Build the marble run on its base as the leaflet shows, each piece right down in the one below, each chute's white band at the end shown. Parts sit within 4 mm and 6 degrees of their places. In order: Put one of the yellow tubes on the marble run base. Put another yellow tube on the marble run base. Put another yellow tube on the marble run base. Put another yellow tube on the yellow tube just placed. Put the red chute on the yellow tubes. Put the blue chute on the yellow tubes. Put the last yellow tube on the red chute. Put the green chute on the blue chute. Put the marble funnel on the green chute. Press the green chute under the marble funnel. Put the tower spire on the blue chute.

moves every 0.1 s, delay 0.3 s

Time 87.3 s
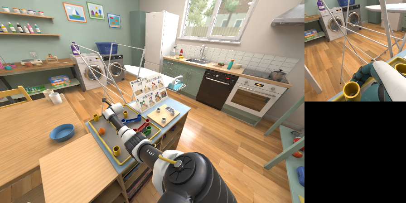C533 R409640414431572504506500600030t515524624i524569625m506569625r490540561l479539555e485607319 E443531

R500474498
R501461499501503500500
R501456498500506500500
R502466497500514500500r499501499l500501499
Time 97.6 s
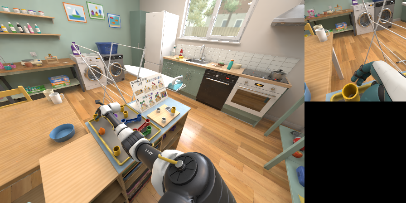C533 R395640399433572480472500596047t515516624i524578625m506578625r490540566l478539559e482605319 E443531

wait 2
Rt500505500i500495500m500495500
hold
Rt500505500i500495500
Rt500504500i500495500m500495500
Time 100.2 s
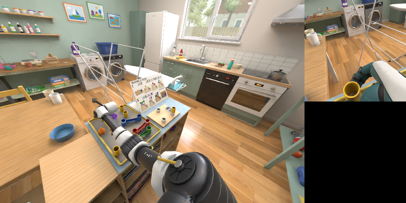C533 R396631399431572493490500599029t515524624i524568626m506569625r490542556l478542551e482609315 E443531

R557473503500529500500
R565477506500528500500
R569483508500525500500
R570486509500523500500
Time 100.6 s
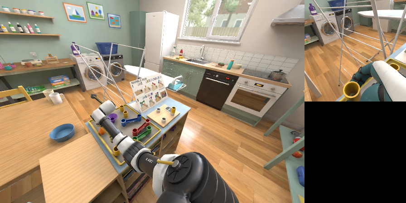C533 R411621400433572518526500596029t515524624i524568626m506569625r490542556l478542551e487616311 E443531

R569490510500521500500
R570492512500519499500
R570495513500518499500
R571496514500517499500
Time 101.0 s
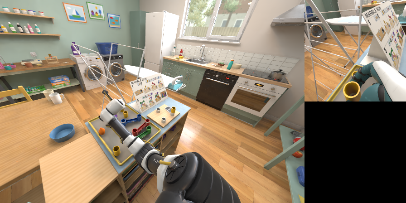C533 R437616405441571538555500584029t515524624i524568626m506569625r490542556l478542551e502620314 E443531

R570498515500516500500
R568499516500515500500
R569500518499515499500
R568501519499515499500
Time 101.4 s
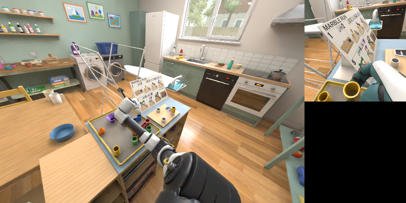C533 R464615411452571551572500569029t515524624i524568626m506569625r490542556l478542551e523617320 E443531

R567503520500515499500
R566505521500515500500
R562506521500514500500
R557507521500514500500
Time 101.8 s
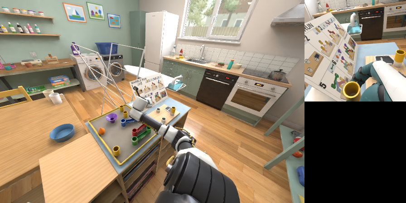C533 R490616419463572559584500554029t515524624i524568626m506569625r490542556l478542551e547602327 E443531

R548511519500514500500
R537514516500513500500
R522517509499509500500
R509516503500505499500
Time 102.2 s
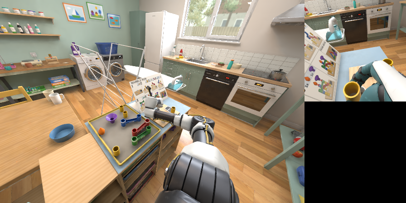C533 R512620428474571565593500537029t515524624i524568626m506569625r490542556l478542551e559584331 E443531

R501510499500502499500
hold
hold
hold
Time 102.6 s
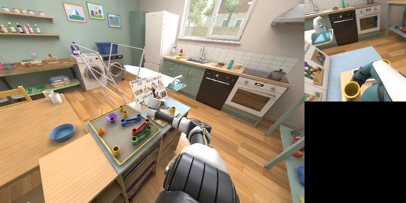C534 R518627431480572566596500529029t515524624i524568626m506569625r490542556l478542551e555594329 E443531

hold
R501500499
R501501500499500499500
R501502500
R500502499
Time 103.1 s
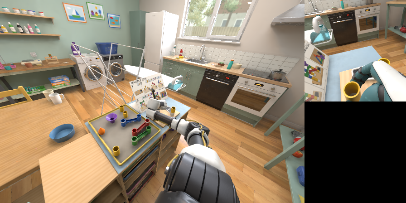C533 R518627431480572566596500529029t515524624i524568626m506569625r490542556l478542551e555594329 E443531

R500503498
R500504498
R500504499
R500504499
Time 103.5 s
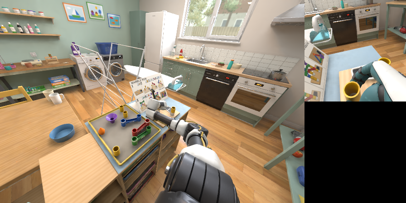C534 R519629431481573566596499529029t515524624i524568626m506569625r490542556l478542551e553596328 E443531

R500503498
R500503498
R500502498
hold
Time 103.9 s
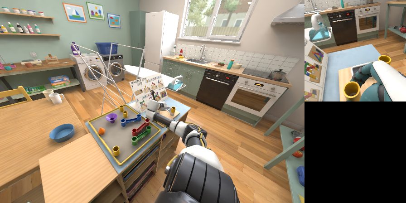C533 R519631431481573566596499529029t515524624i524568626m506569625r490542556l478542551e552598327 E443531

hold
R500499499t500507499i499496499m500496499r500501500
R500498499t499500500i500499500m500499500r500500499
Rt500498500i500502500m500502500r500499500
R500498498t500496500i500504500m500504500r500499500
Rt500492500i500510500m500509500r500499502l500499501
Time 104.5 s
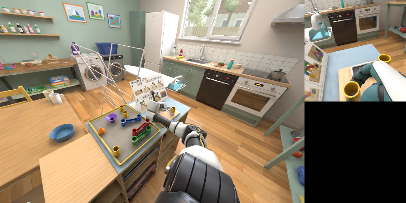C533 R519631431481573566596499529030t516523624i524568626m507569625r490542556l478542551e552599327 E443531

Rr500501504l500499503
Rt500497500i500505500r500499505l501497504
Rl501498505
Rr500499506
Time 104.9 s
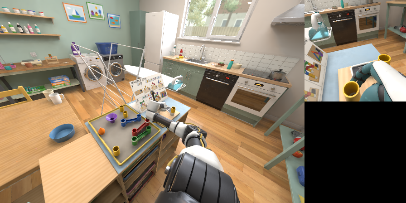C534 R519631431481573566596499529043t515517625i524575626m507575626r490541557l478541551e552598327 E443531

R501492498
R502482496l500500502
R495469494502499501500r500500502
R482460493506498504500l500500502
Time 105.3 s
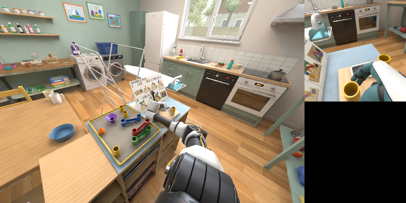C533 R519631431481573566596499529047t515516624i524578626m507578626r490540563l479539557e553598327 E443531

R467457491511496507500
R455460487513494509500
R447467481513491509500
R444477473511488508500
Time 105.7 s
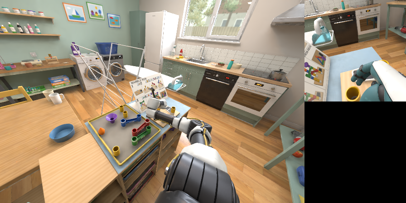C533 R515620429477569569595501531047t515516624i524578626m507578626r490540566l478539559e557589330 E443531

R447491467508485505500
R449504462504481501500
R453517463500479497500
R456527469496476493500
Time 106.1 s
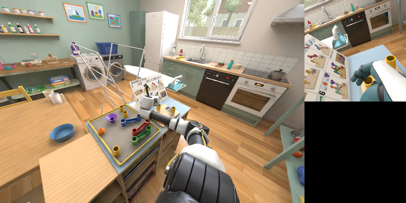C533 R495609421462554575590505543047t515516625i524578626m507578626r490540566l478539559e553598327 E443531

R458531484494476491500
R459528503494477490500
R458522520496479492500
R456513533498480495500
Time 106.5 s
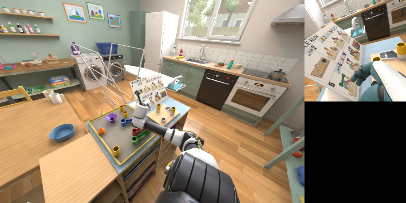C533 R477616409445558561575502566047t515516625i524578626m507578626r490540566l478539559e548610320 E443531

R458506537499483498500
R461501536500485501500
R467501528501488502500
R474501520501491503500
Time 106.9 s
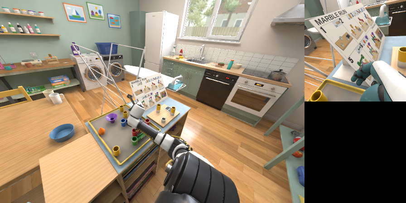C533 R460625416437566541554499584047t515516625i524578626m507578626r490540566l478539559e529616321 E443531

R483501512501494502500
hold
hold
hold
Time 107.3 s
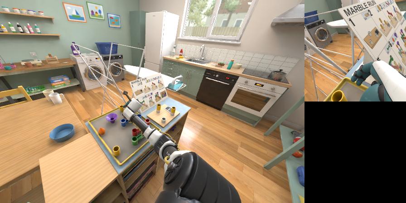C533 R447626426430564531541500591047t515516625i524578626m507578626r490540566l478539559e516614323 E443531

hold
hold
R493507502
R485517506
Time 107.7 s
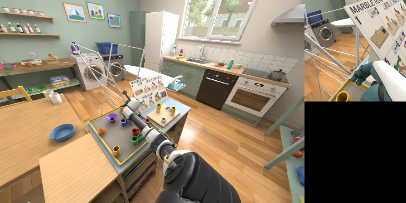C533 R446626427429564530539500592047t515516625i524578626m507578626r490540566l478539559e516613324 E443531

R479527508
R479528508
R483524505
R489516503
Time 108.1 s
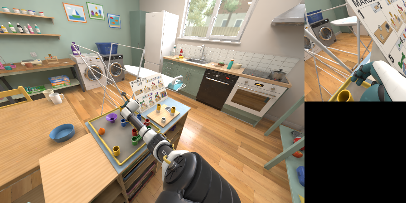C533 R441632429429564530539500592047t515516625i524578626m507578626r490540566l478539559e508613323 E443531

R495507500
R499501499
hold
hold
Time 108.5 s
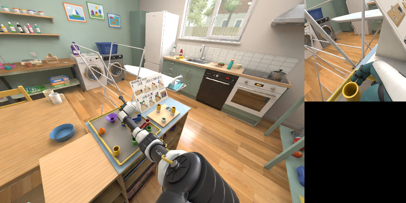C533 R437640431429564530539500592047t515516625i524578626m507578626r490540566l478539559e500611322 E443531

Rt500505500i500494500m500494500
hold
Rt500505500i500494500m500494500
Rt499504500i500493500m500494500
Rt499504500i500494500m500494500
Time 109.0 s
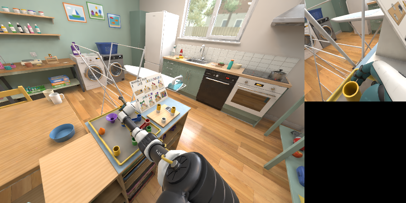C533 R436640431429564530539500592040t516519625i524574626m507574626r490540566l478539559e500611322 E443531

Rt500504500i500493500m500494500
Rt500503499i499497499m500498499
Rt501509498i499496498m499497498r500500498l501500499
Rt501515497i499494498m499495498r500500497l501501497
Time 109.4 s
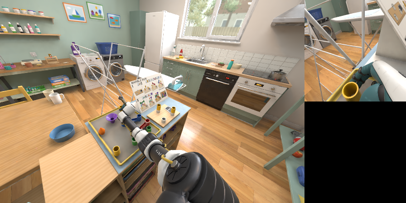C533 R436640431429564530539500592031t515521625i524567626m507568626r490540566l478539559e500611322 E443531

Rt501516496i499493498m500494498
Rr500500497l501501497
Ri499492498m500493498r500500497l500500498
Rl500500498
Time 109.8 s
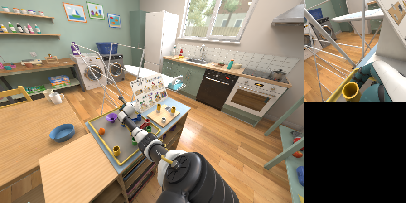C533 R436640431429564530539500592030t515523624i524568625m506568625r490540563l479540556e500611322 E443531

Rr500500497l500500498
hold
R500496499t501515497r500501497l500501498
R501488498
R501477495
R502466485r500501498l500501499
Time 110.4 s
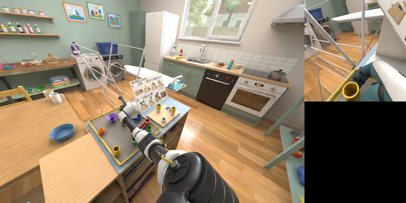C533 R436640431429564530539500592030t515523624i524568625m506568625r490540559l479540553e500611322 E443531

R502461476500499500500
R502460469
R502463469r499501499
R501471473500499500500
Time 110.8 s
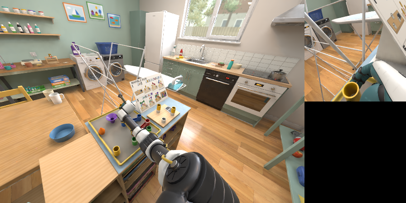C534 R437632428429564531540500592030t515523624i524568625m506568625r490541557l478541552e505613322 E443531

R501478479
R501488488
R500493494499499500500
hold
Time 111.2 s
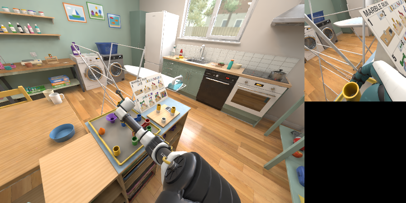C533 R437619417429564530539500592029t515523624i524568625m506568625r490542556l478542551e511616320 E443531

hold
hold
B499503496
B497510484
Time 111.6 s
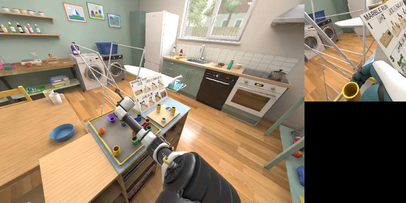C533 R437618416429564529538500593029t515523624i524568625m506568625r490542556l478542551e511616321 E443531

B493521468
R501496496501500500500 B490532452
R501495495 B488541439
B488546432
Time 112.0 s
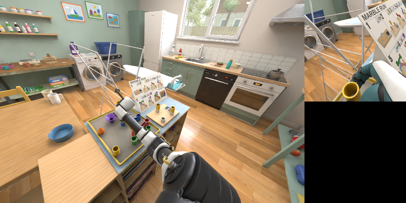C534 R437618415429564528538501593029t515523624i524568625m506568625r490542556l478542551e511616318 E443531

B487547429
B487546430
B489540439
B491533450
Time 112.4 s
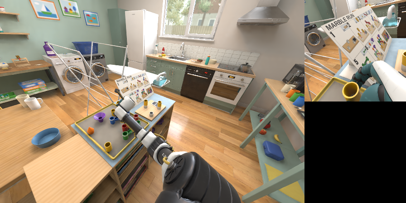C533 R437617415429564529538500593029t515523624i524568625m506568625r490542556l478542551e513616317 E443531

B493523464
B497511483
R500500501
hold
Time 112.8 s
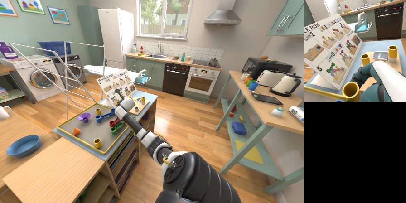C533 R438617416429564529538500593029t515523624i524568625m506568625r490542556l478542551e513616321 E443531

hold
hold
hold
hold
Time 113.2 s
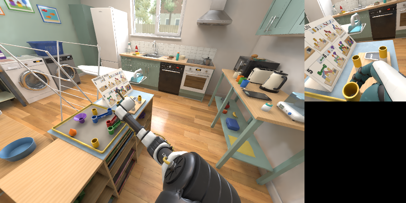C534 R438618416429564529538500593029t515523624i524568625m506568625r490542556l478542551e512616320 E443531

hold
hold
hold
hold
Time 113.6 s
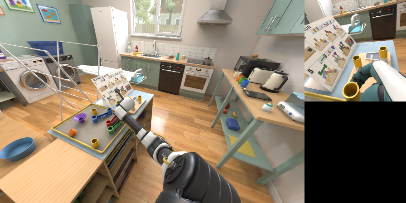C533 R438618416429564529538500593029t515523624i524568625m506568625r490542556l478542551e512616321 E443531

R509498505
R519499513
R532500523500499500500
R539501529
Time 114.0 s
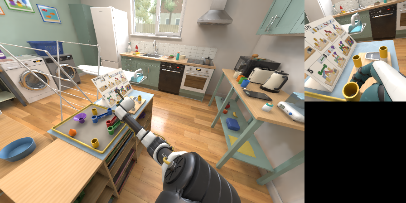C533 R438618416429564529538500593029t515523624i524568625m506568625r490542556l478542551e512616321 E443531

R542502531
R540505529
R532509523501500500500
R524513517
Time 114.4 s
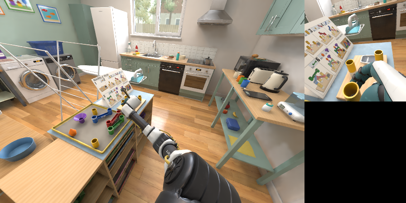C533 R449619425429564528537500593029t515523624i524568625m506568625r490542556l478542551e523610327 E443531

R514515509
R506513503500500500500
R502508499
hold
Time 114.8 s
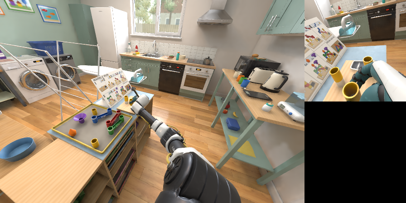C534 R461623434429564528536500593029t515523624i524568625m506568625r490542556l478542551e528607329 E443531

hold
hold
R500498499
R500500500499500498500
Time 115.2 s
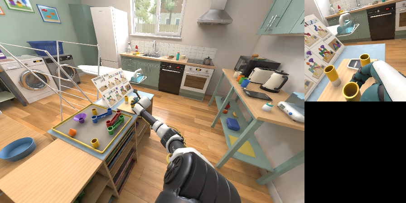C533 R462627435429564528536500593029t515523624i524568625m506568625r490542556l478542551e528608328 E443531

R499501501499500497500
R500502500499500497500
R500502499
R501502499
R500503499
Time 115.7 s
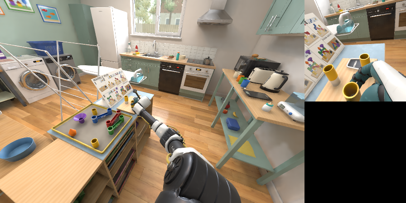C534 R461628435430566527536500593029t515523624i524568625m506568625r490542556l478542551e526608328 E443531

R500503498
R500504498
R501504498
R501504498
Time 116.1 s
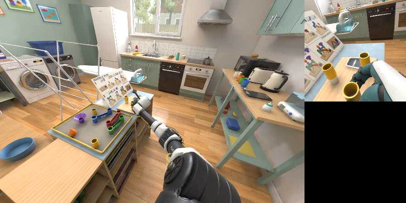C534 R461630435431567527536500593030t515523624i524568625m506568625r490542556l478542551e525608328 E443531

R501501498
hold
hold
R501499498t500507499i499496499m500496499
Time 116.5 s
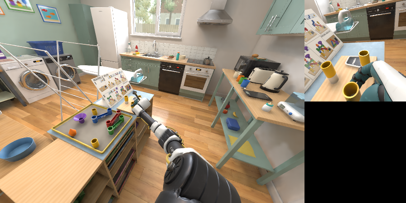C533 R462631435431567527536500593029t515523624i524568625m506568625r490542556l478542551e525609328 E443531

R501498498t499500500i499500500m500500501
Rt500498500i500502500m500502500
R500498499t500496500i500504500m500504500
Rt500492500i500510500m500510499r500499502l500499501
Rr501497503l500500503
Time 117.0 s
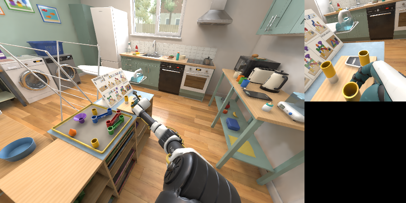C533 R462631435431567527536500593032t515521624i524569626m507569626r490542556l478542551e526609328 E443531

Rt500497500i500505500m500505500r500499506l501498505
Rl501499503
Rr500500503l501498504
R501491497500499500500t500501500r500500502
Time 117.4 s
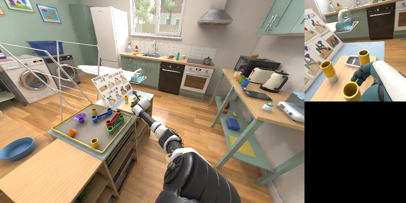C534 R462631435431567527536500593049t515514624i524578626m507578625r490540559l478541554e525609328 E443531

R502480495500498500500r500500502l501499503
R499470485500495501500r500500502l500500502
R493466468501490502500r500500502
R484470450501486502500r500500502
